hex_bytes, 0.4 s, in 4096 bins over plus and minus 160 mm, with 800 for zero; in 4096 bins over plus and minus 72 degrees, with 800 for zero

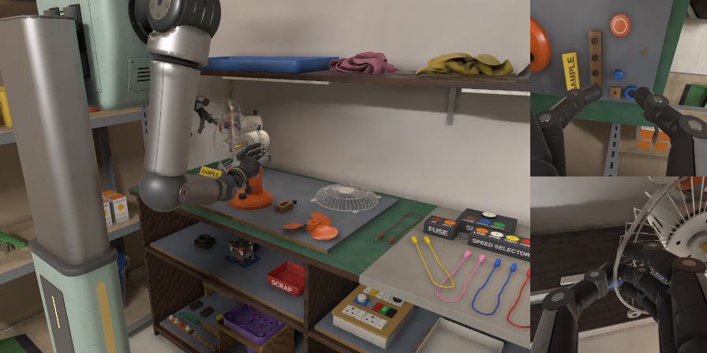R -18 349 1320, 47 -25 84, -86 6 50, 0, tips 0 -10 145, 23 12 144, 0 4 145, -23 7 145. L -280 322 1557, 6 100 6, -66 8 -75, 31, tips 0 25 145, 23 -100 132, 0 -24 146, -23 -103 129. Base. Camera 1369, -1 31 95, 100 2 0

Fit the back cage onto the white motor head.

8187F08537EE7F57F8FFF8008027F28008008008007FE7F0800810810800800800800800800C05800800800800800800800800800800800800800800800
